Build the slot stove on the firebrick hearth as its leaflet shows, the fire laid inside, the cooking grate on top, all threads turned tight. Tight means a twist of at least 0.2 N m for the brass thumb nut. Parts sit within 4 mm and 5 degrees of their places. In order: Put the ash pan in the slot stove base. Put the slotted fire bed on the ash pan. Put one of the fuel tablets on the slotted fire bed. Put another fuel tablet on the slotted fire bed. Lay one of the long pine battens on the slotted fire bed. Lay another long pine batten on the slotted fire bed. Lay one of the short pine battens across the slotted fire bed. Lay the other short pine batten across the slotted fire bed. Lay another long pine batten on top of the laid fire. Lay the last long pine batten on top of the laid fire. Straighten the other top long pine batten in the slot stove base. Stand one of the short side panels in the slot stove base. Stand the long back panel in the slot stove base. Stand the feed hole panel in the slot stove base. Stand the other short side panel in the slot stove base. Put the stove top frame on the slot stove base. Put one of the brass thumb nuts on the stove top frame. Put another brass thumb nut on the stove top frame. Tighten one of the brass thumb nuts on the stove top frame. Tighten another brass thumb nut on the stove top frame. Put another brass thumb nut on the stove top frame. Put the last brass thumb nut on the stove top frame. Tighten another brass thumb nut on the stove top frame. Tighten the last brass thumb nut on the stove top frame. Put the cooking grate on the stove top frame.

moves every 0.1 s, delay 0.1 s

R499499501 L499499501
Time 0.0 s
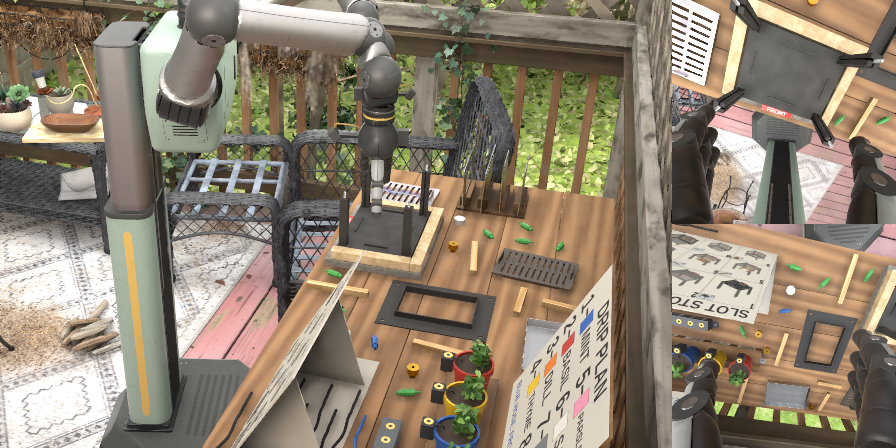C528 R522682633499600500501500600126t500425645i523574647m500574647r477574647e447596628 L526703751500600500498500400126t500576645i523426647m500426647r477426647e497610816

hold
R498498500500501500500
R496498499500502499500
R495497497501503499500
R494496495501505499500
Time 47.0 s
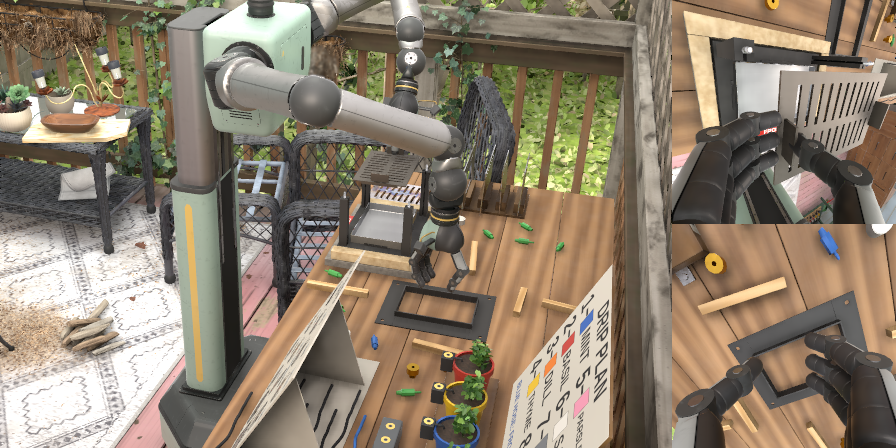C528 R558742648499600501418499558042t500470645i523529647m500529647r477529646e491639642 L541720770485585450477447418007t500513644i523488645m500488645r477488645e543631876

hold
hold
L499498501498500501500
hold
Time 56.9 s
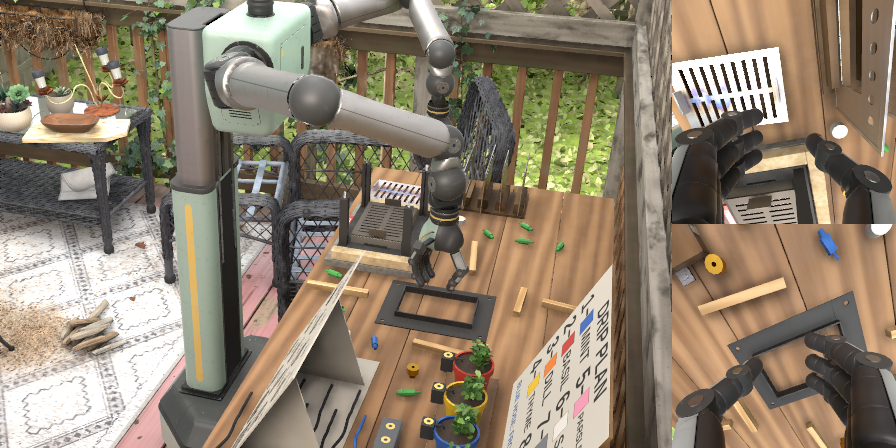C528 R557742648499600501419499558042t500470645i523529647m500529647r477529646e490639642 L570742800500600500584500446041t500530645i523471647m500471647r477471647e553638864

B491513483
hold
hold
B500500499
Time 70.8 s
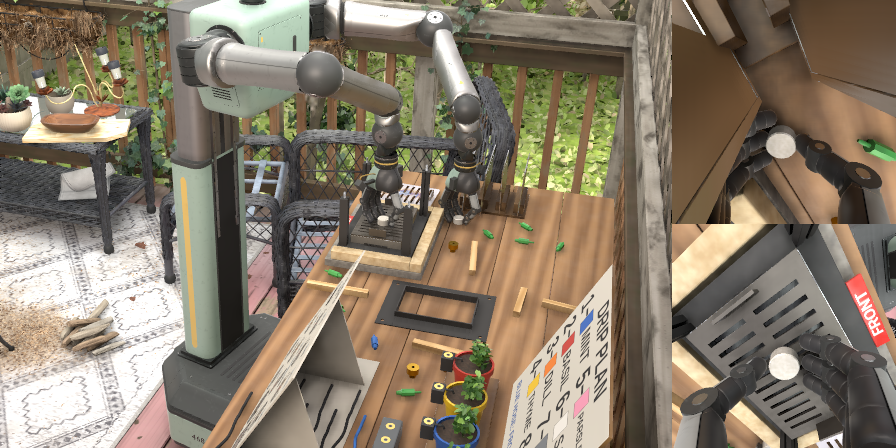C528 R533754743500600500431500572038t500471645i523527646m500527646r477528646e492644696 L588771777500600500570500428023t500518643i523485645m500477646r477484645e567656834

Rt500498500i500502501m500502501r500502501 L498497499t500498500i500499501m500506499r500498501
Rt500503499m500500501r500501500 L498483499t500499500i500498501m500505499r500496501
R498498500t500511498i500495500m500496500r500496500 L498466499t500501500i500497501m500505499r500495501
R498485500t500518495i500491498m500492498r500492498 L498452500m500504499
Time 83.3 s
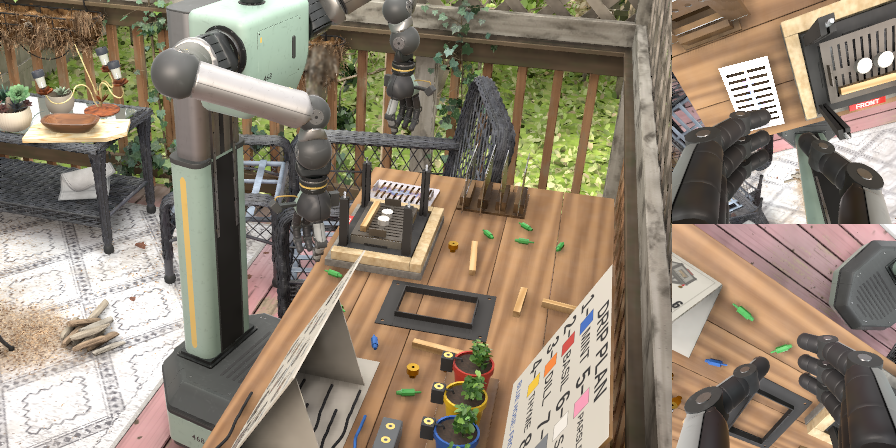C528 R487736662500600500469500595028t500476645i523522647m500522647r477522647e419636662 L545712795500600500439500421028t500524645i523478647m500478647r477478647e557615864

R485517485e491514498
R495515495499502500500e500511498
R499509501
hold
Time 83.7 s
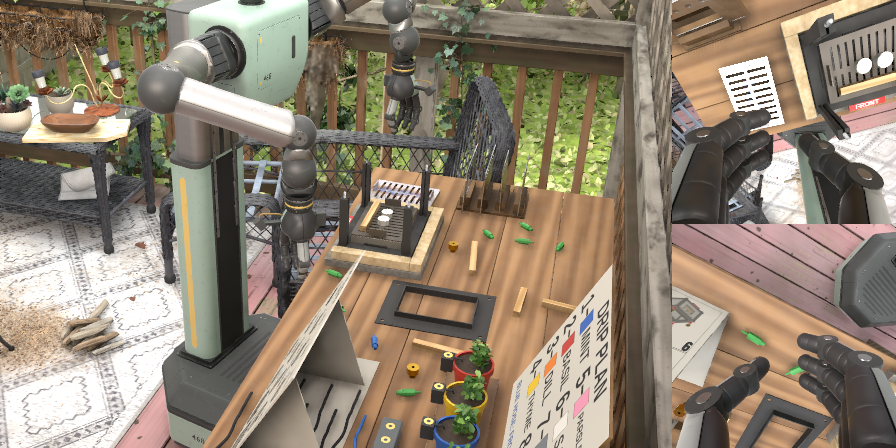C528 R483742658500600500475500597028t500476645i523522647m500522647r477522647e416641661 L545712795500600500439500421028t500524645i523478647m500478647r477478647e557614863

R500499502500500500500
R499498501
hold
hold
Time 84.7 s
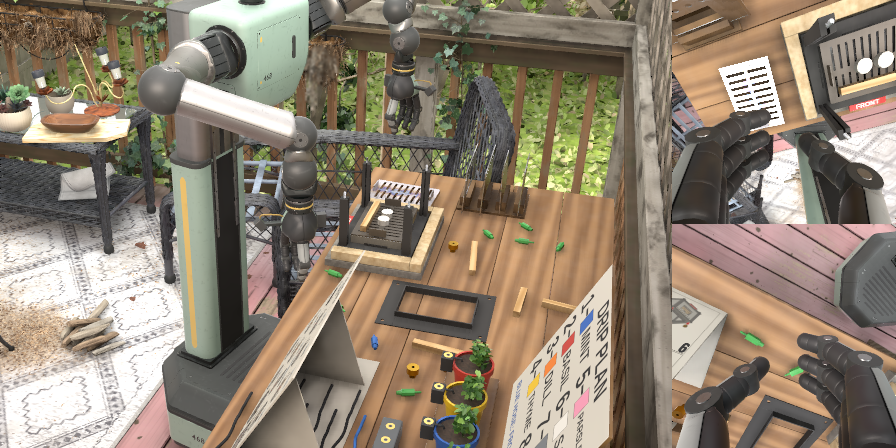C528 R483742658500600500475500597028t500476645i523522647m500522647r477522647e416641661 L545712795500600500439500421028t500524645i523478647m500478647r477478647e558614863

hold
B500498504
B499494511
B498490520
B497486528
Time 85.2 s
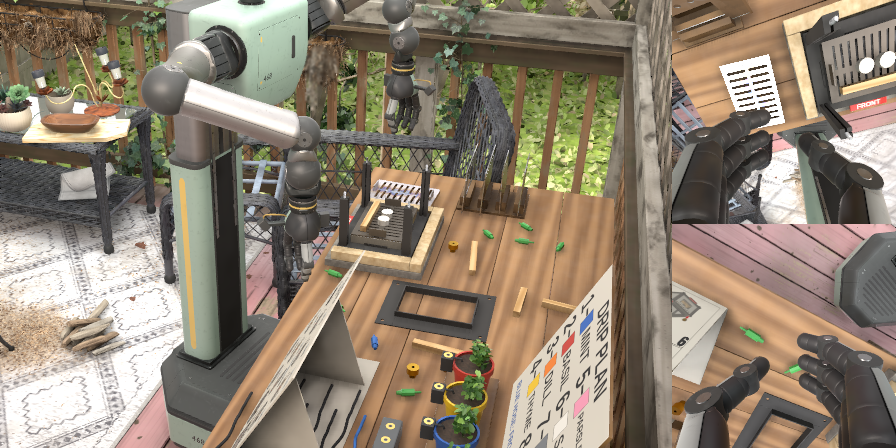C528 R487742658500600500471500596028t500476645i523522647m500522647r477522647e419641659 L544712797500600500441500419028t500524645i523478647m500478647r477478647e554614865

B496483534
B495479541
B495476549
B495472557
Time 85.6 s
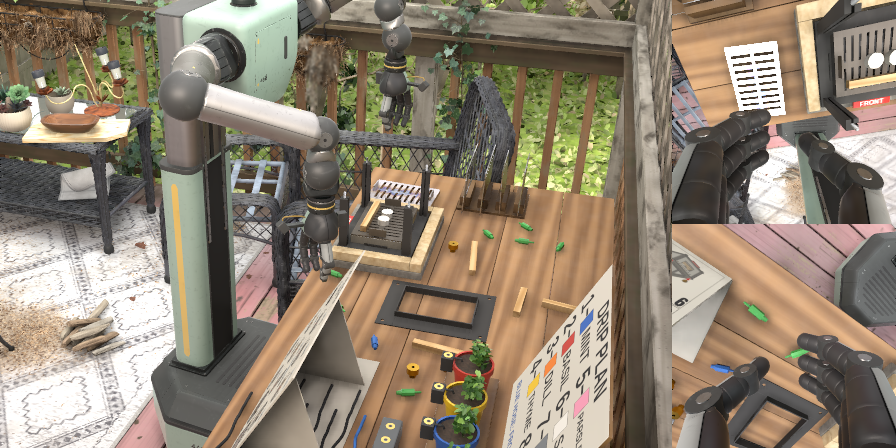C528 R496742659500600500462500592028t500476645i523522647m500522647r477522647e427641653 L539712803500600500450500413028t500524645i523478647m500478647r477478647e545614871

B494470561
B494466567
B494464572
B493462576
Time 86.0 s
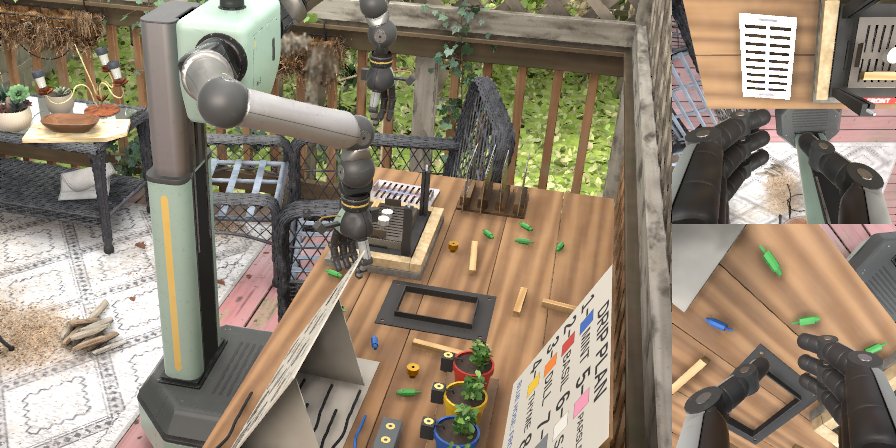C528 R515742662500600500445500583028t500476645i523522647m500522647r477522647e447641644 L530712812500600500467500405028t500524645i523478647m500478647r477478647e523614879

B493461578
B493459582
B493459583
B493459582
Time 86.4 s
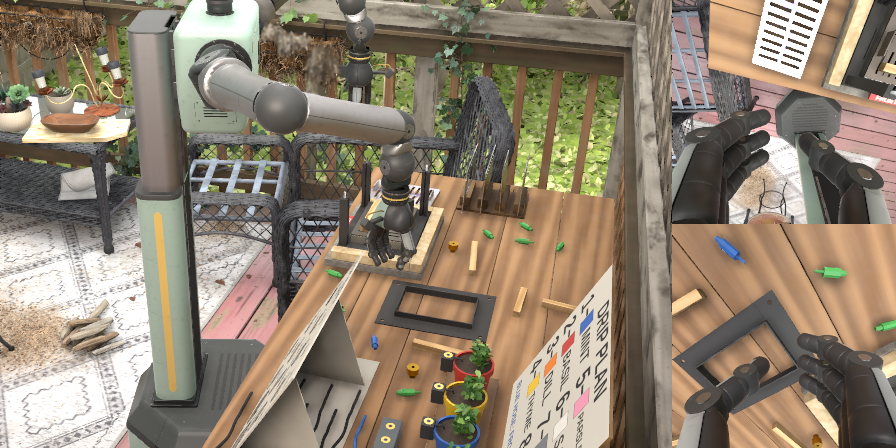C528 R539742672500600500425500566028t500476645i523522647m500522647r477522647e482641637 L513712820500600500494500400028t500524645i523478647m500478647r477478647e485614884

B493458584
B494459583
B494461579
B493461578
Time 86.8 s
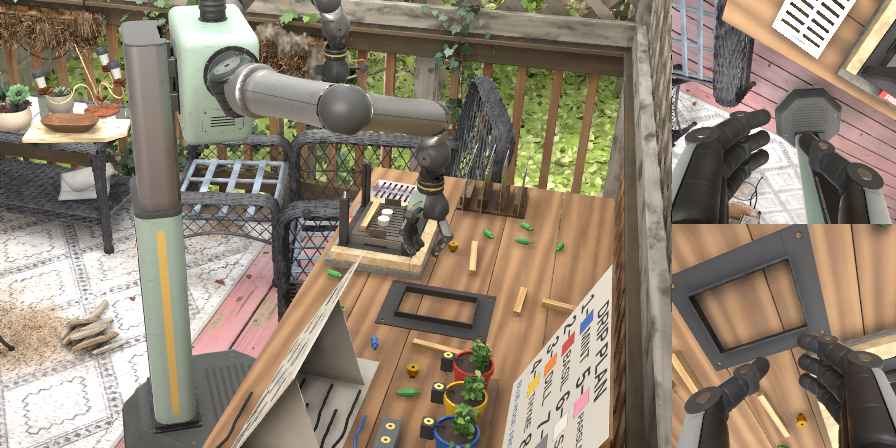C528 R556742685500600500412500547028t500476645i523522647m500522647r477522647e505641638 L499712824500600500516500401028t500524645i523478647m500478647r477478647e461614881

B493462576
B494464571
B494467567
B494469562
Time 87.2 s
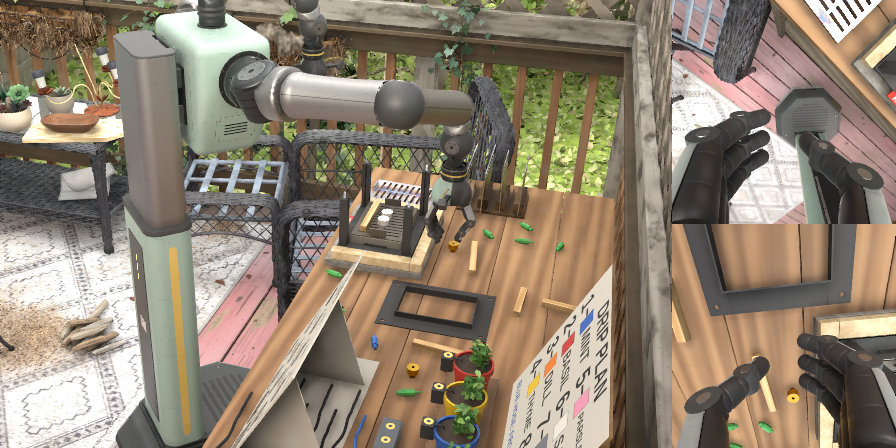C528 R572742704500600500403499525028t500476645i523522647m500522647r477522647e537641647 L482712825500600500539500408028t500524645i523478647m500478647r477478647e428614869

B495472555
B495476548
B496480541
B496483535
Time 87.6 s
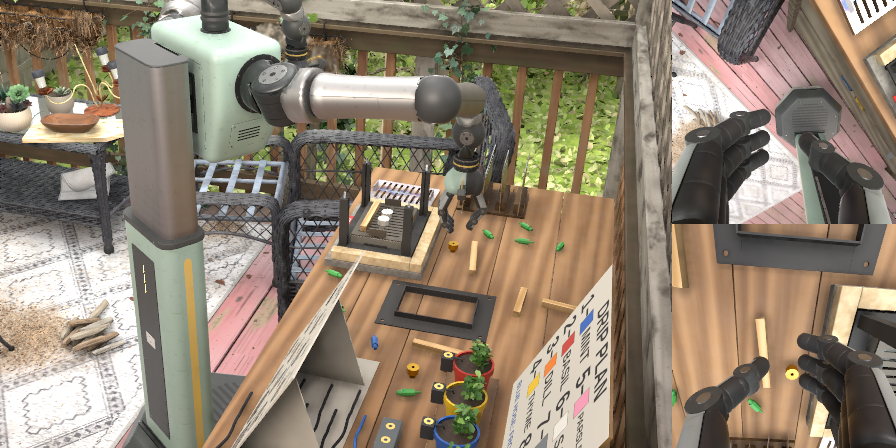C528 R579742717499600500400499510028t500476645i523522647m500522647r477522647e553641655 L472712823500600500553500415028t500524645i523478647m500478647r477478647e412614858

B497487526
B498491518
B499495510
hold
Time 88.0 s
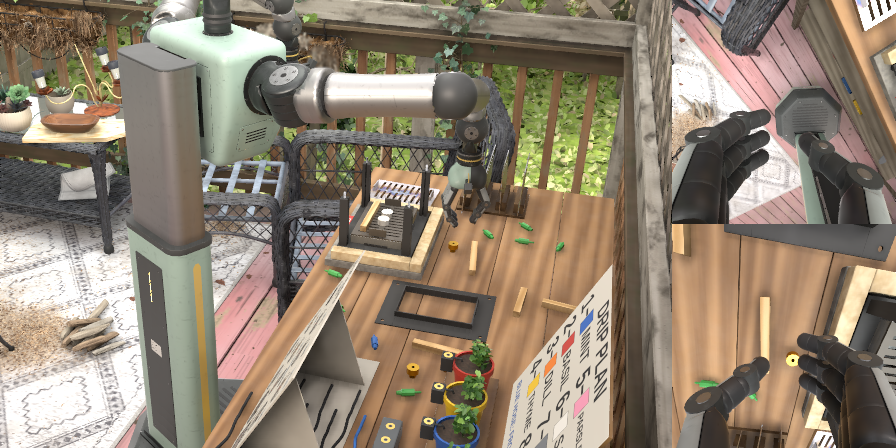C528 R581742722500600500400500504028t500476645i523522647m500522647r477522647e558641659 L468712822500600500558500418028t500524645i523478647m500478647r477478647e407614854

hold
hold
hold
hold
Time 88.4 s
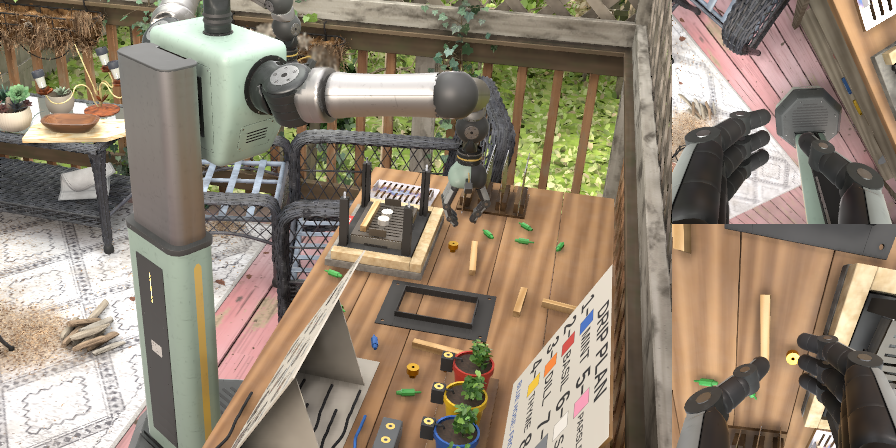C528 R581742723500600500400500504028t500476645i523522647m500522647r477522647e559641659 L468712822500600500558500418028t500524645i523478647m500478647r477478647e406614853

R503508489500503500500
R507517479500505500500e497516487
R509521473500506500500
R510521472500507500500
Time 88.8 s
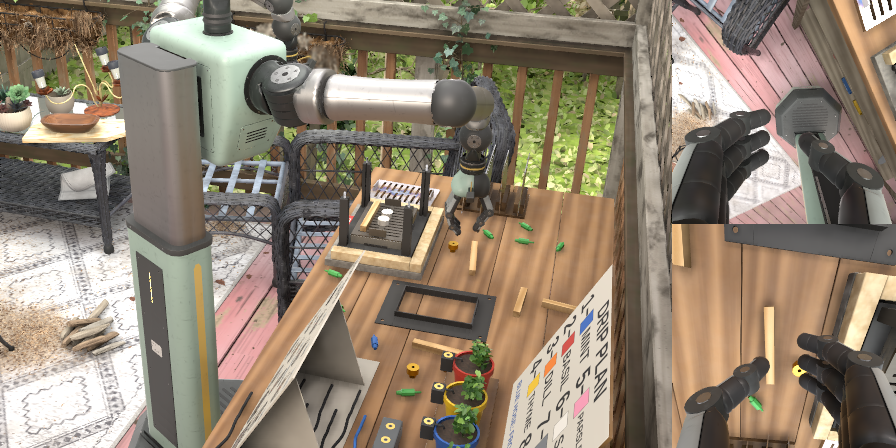C528 R583747717499600500400499509028t500476645i523522647m500522647r477522647e558644656 L468712822500600500558500418028t500524645i523478647m500478647r477478647e406614853

R508517478500506500500e496513488
R505512485
R502505493500501499500
R500500499500501499500
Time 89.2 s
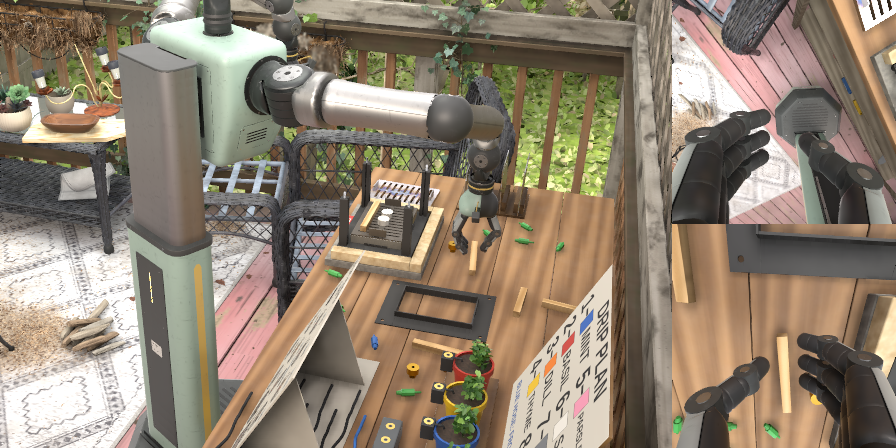C528 R587754708499600500401499515028t500476645i523522647m500522647r477522647e556650650 L468712822500600500558500418028t500524645i523478647m500478647r477478647e406614853

R498498500
hold
hold
hold
R500512508
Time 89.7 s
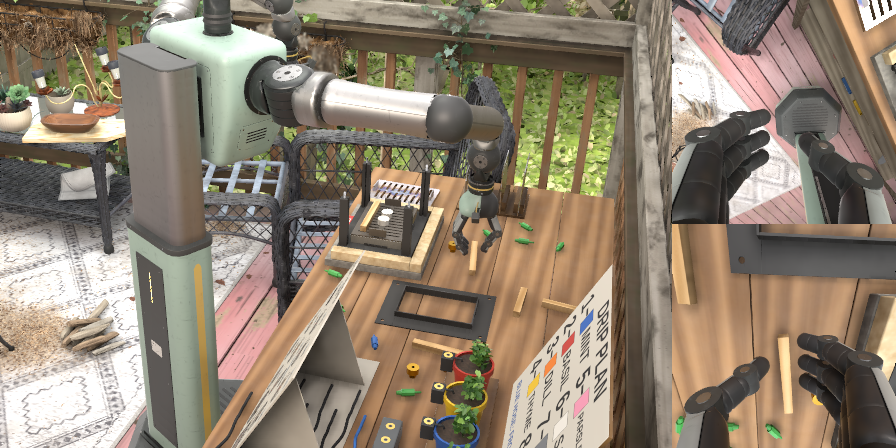C528 R587754708500600500401500516028t500476645i523522647m500522647r477522647e556650650 L468712822500600500558500418028t500524645i523478647m500478647r477478647e406614853

R502526515500501500500e511511522
R502531516
R501527512t500502500i500498500m500498500r500498500
R499520507t500506500i500495500m500494500r500495500
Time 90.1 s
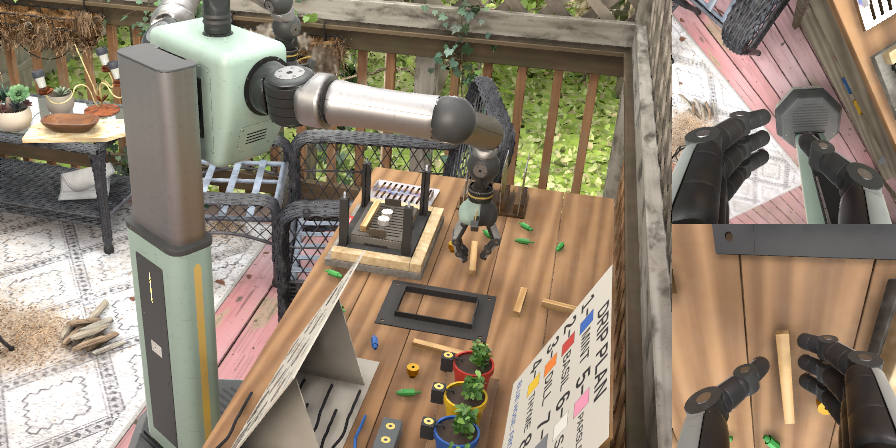C528 R588763713499600499401499517028t500476645i523522647m500522647r477522647e559654657 L468712822500600500558500418028t500524645i523478647m500478647r477478647e406615853

R498514502i500495500r500495500
R499507500t500506500i500495500m500494500r500495500
Rt500501500i500499500m500499500r500499500
R499499500t500508498i500496499m500496499r500496499
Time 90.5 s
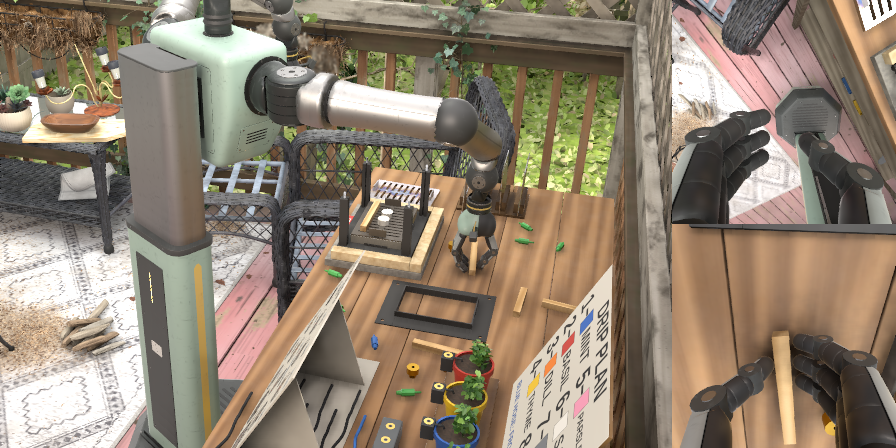C528 R588770714499600500401499517016t500482645i523517647m500516647r477516647e560656661 L468712822500600500558500418028t500524645i523478647m500478647r477478647e406615853

Rt500502500i500498500m500498500r500498500
Rt500503499m500498499r500498499
Rt500508497i500496499m500494498r500496499
Rt500514494i500493497m500492497r500493497
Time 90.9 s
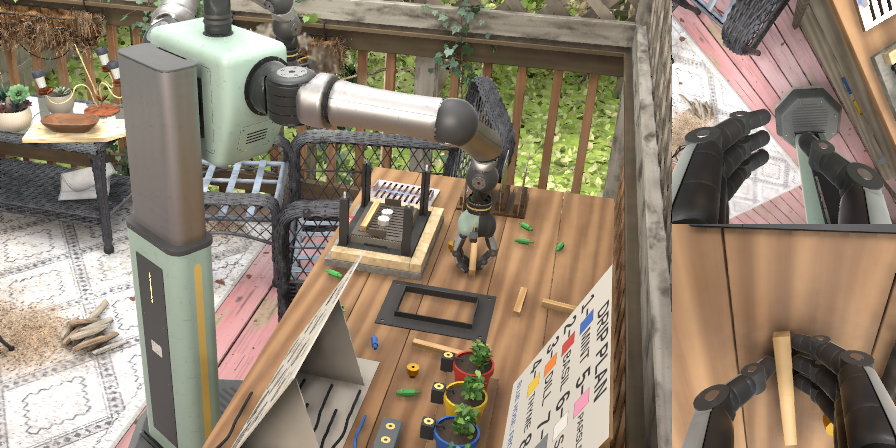C528 R588770715499600500401499517014t500484645i523515647m500515647r477515647e560656660 L468712822500600500558500418028t500524645i523478647m500478647r477478647e406615853

Rt500512495i500494498r500494498
R499496500
R499484500t500510496
R498469500
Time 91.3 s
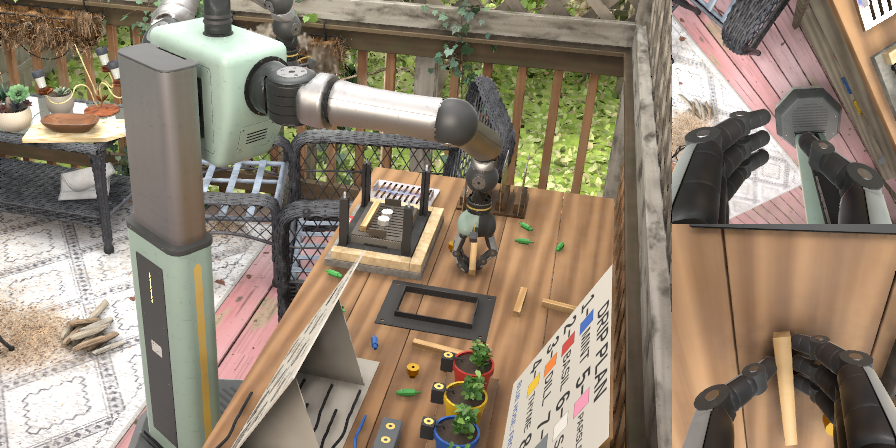C528 R588770715499600500401500517012t500485644i523514646m500514646r477514646e560656660 L468712822500600500558500418028t500524645i523478647m500478647r477478647e406615853

R496456502500496500500m500493498
R493451505500489500500t500509496
R489458509500480500500
R485469513500471500500e501487505
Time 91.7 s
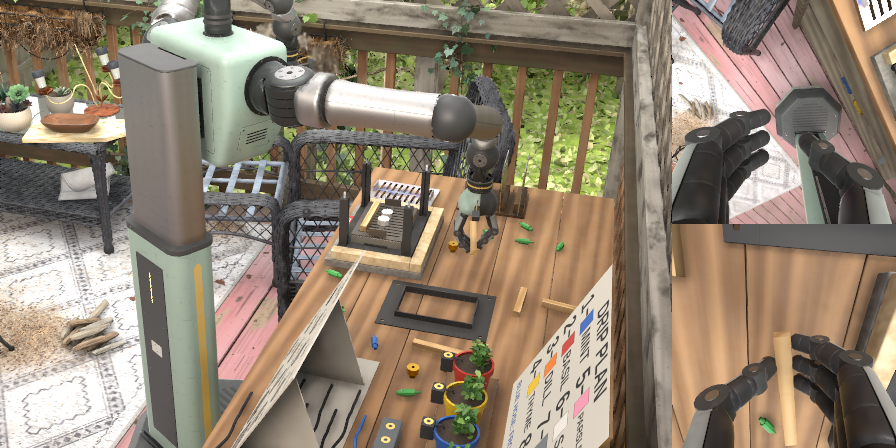C528 R587754715500600500400500510012t500485644i523514646m500514647r477514646e558651655 L468712822500600500558500418028t500524645i523478647m500478647r477478647e406615853

R484481515500468500500
R484487516500467500500
R483493515499467501500
R483495515500467501500
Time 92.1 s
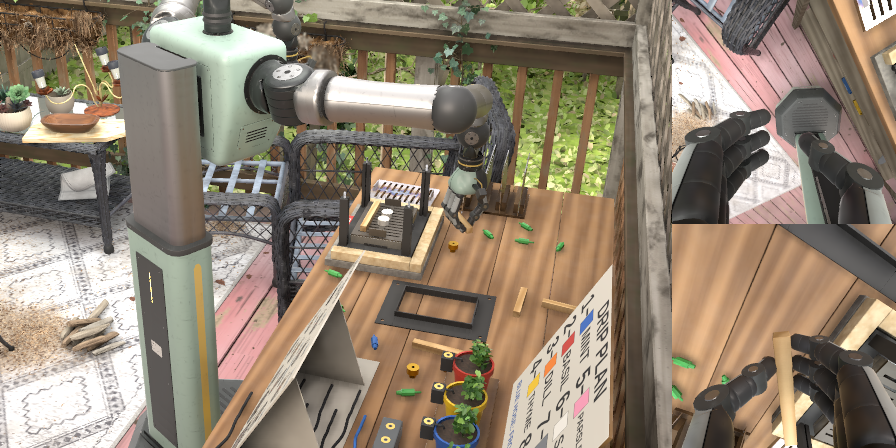C528 R580744723500600500409500458012t500485644i523514646m500514647r477514646e559647658 L468712822500600500558500418028t500524645i523478647m500478647r477478647e406614853

R483496515500468500500
R483497515500467500500e504492513
R483497515500467500500
R483497515500468500500
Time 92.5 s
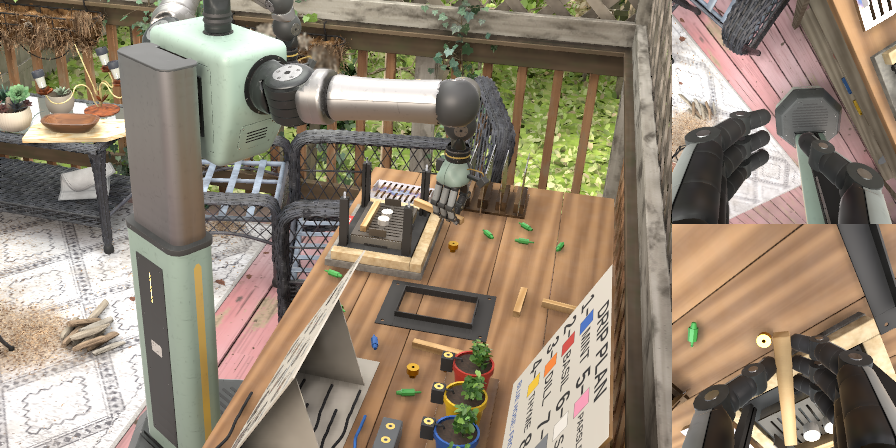C528 R574743728499600500435500424012t500485644i523514646m500514647r477514646e560645662 L468712822500600500558500418028t500524645i523478647m500478647r477478647e406614853

R483498515501468501500
R484498514501467501500
R484498514500467500500
R483498515500467500500
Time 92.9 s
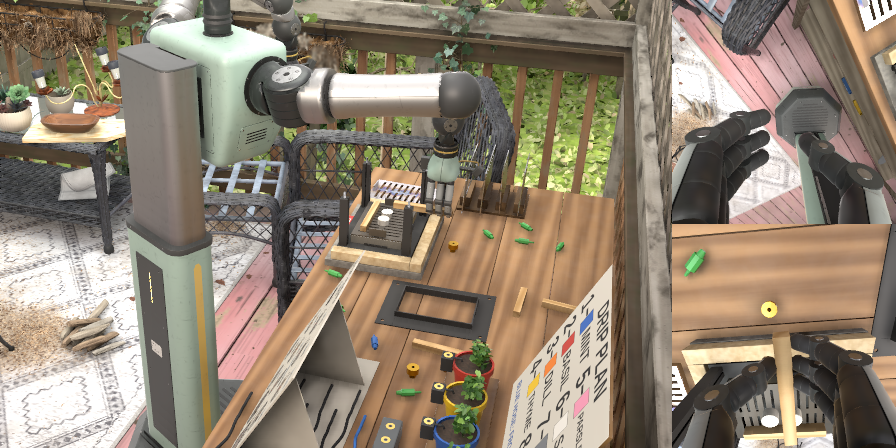C528 R567742735499600501479500402012t500485644i523514646m500514647r477514646e561643667 L468712822500600500558500418028t500524645i523478647m500478647r477478647e406615853

R482498515500467500500e503492520
R483497515500468500500
R483497515501467500500
R484498515501468500500
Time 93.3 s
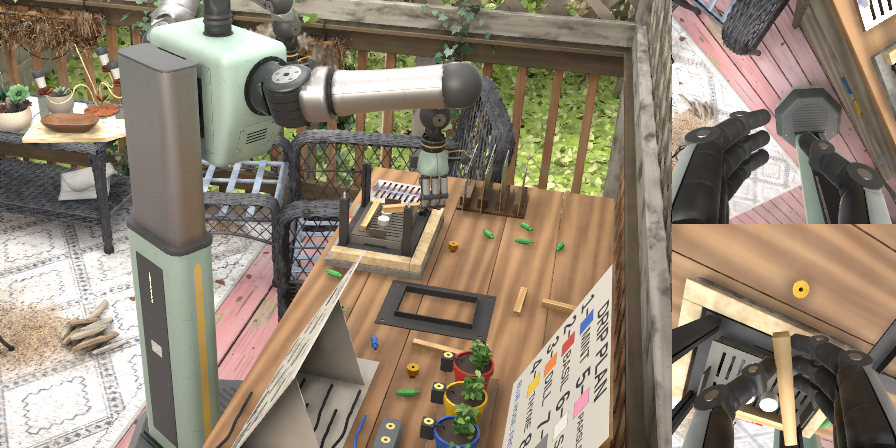C528 R559741742499600500534500406012t500485644i523514646m500514647r477514646e563640676 L468712822500600500558500418028t500524645i523478647m500478647r477478647e406615853

R484498514500467500500
R484497514500468500500
R483498515500467500500
R484499515500468500500e501493521
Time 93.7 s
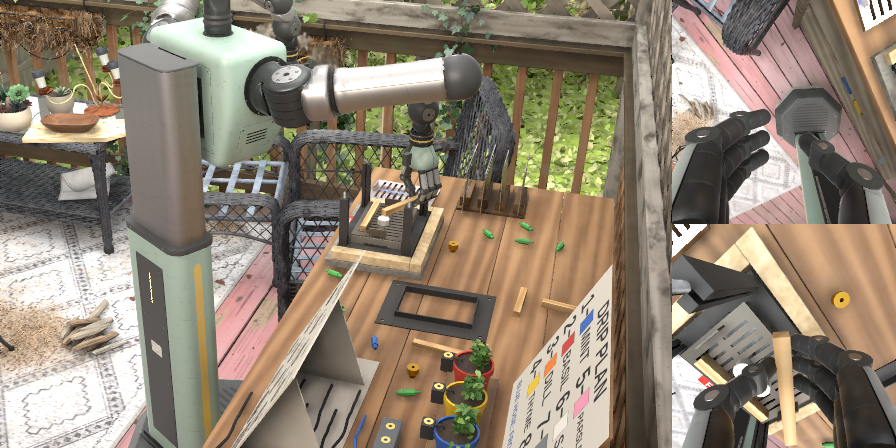C528 R552741749499600500575501434012t500485644i523514646m500514647r477514646e564639684 L468712822500600500558500418028t500524645i523478647m500478647r477478647e406615853

R485503513500471500500e500495522
R487508510500476500500e500499520
R492512506501485500500
R496513503501493500500
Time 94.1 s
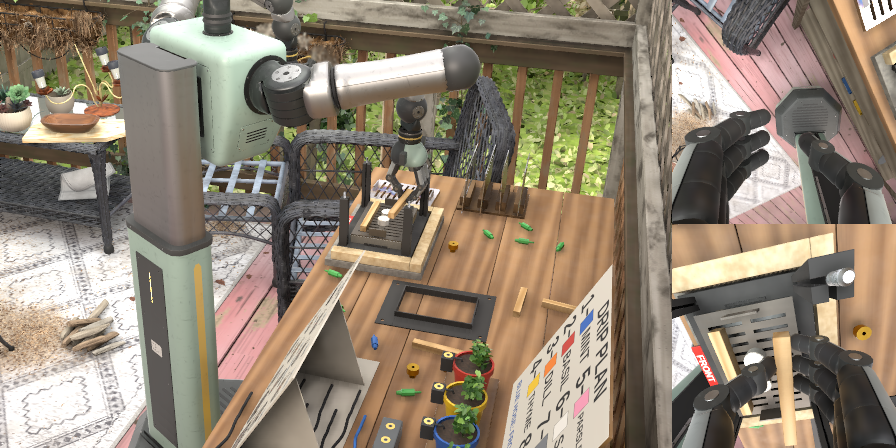C528 R547743754499600500595501468012t500485644i523514646m500514647r477514646e564638691 L468712822500600500558500418028t500524645i523478647m500478647r477478647e406614853

R498509500
R499503499
hold
R499499499
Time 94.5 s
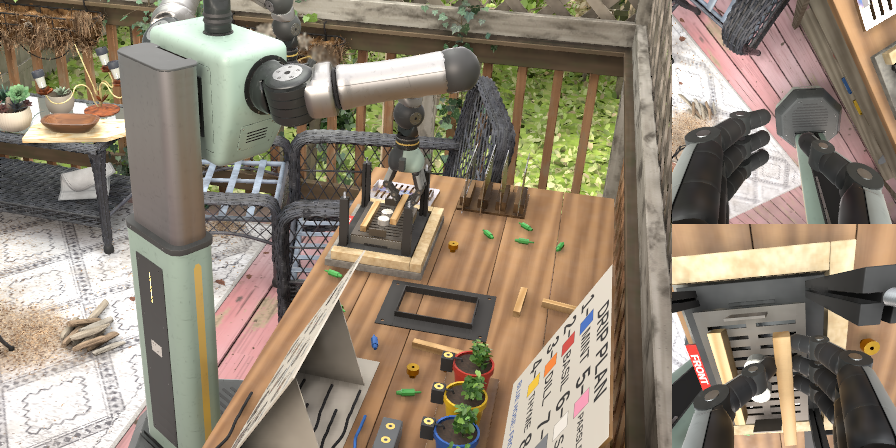C528 R546747755499600500596501472012t500485644i523514646m500514647r477514646e564639692 L468712822500600500558500418028t500524645i523478647m500478647r477478647e406614853

R500500500
R501509500500499500500
R502518499
R501517499
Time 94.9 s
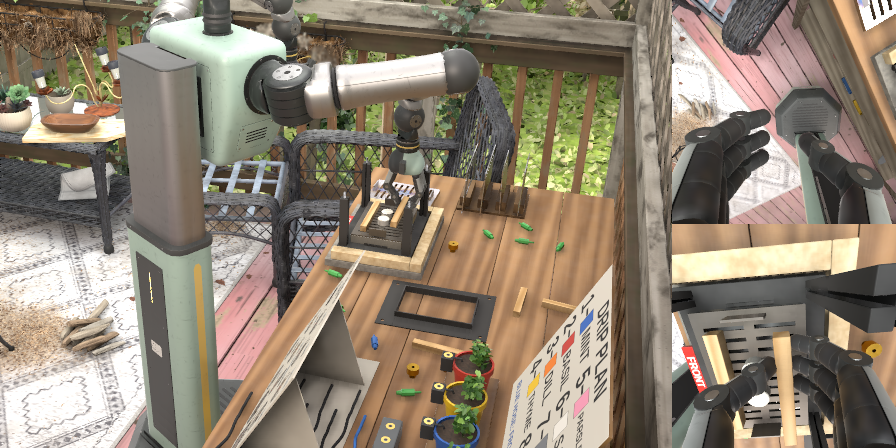C528 R547749754499600500596501472012t500485644i523514646m500514647r477514646e564640693 L468712822500600500558500418028t500524645i523478647m500478647r477478647e406614853

R500512500500500499500t500507497i500496498m500495498r500496499
R500506500t500502499i500499499m500498499r500499499
Rt500499500i500501500m500501500r500501500
R499500499500500500500
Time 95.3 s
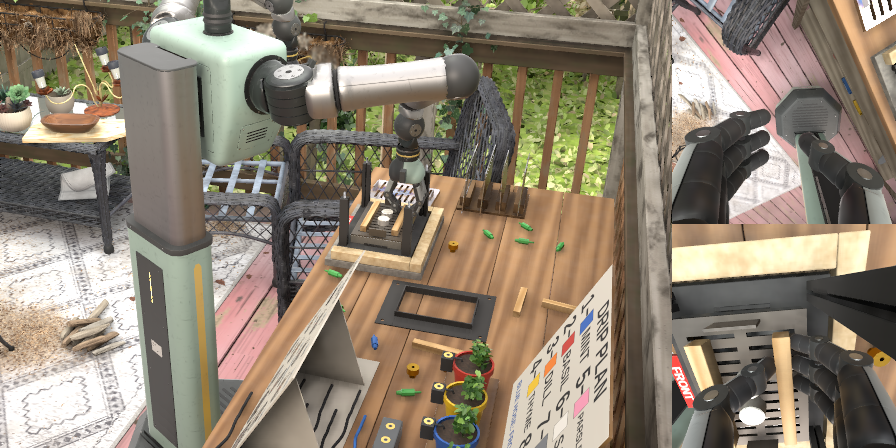C528 R547754755500600500596500472013t500484644i523515646m500514646r477515646e565644694 L468712822500600500558500418028t500524645i523478647m500478647r477478647e406614853

Ri500501500m500501500r500501500
Rt500499500i500502500m500501500r500501500
Rt500497500i500503500m500504500r500503500
Rt500496500i500504500m500505500r500504500
Rt500495500m500505500r500503500
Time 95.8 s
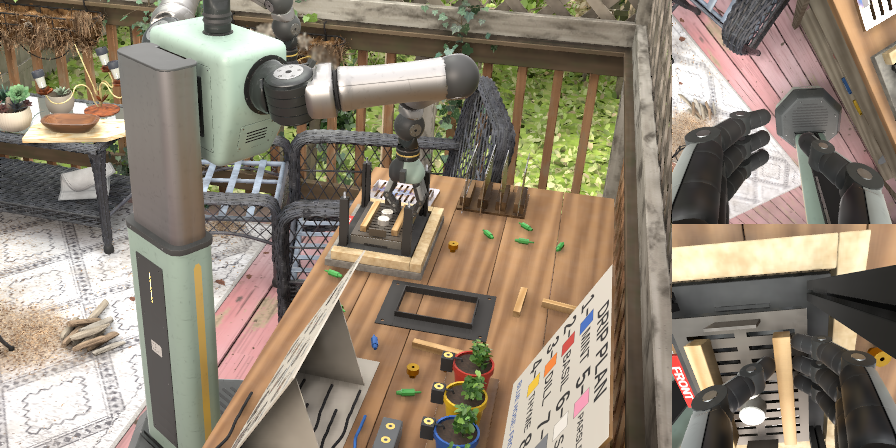C528 R547754755500600500596500472015t500483644i523516646m500516646r477516646e565644694 L468712822500600500558500418028t500524645i523478647m500478647r477478647e406614853

Rm500504500
hold
R500491498m500502501
R503477496500502500500
